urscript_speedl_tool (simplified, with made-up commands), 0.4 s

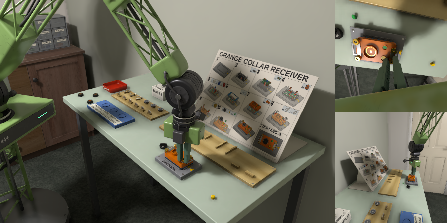R 42 551 729, 0 100 0, 89 0 -45, 10. Camera 1410, -1 46 89, 100 1 0

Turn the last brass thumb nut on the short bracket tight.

speedl(in_tool([0.000, 0.000, 0.000, 0.00, 0.00, 1.47]), a=5)
rq_move(255)
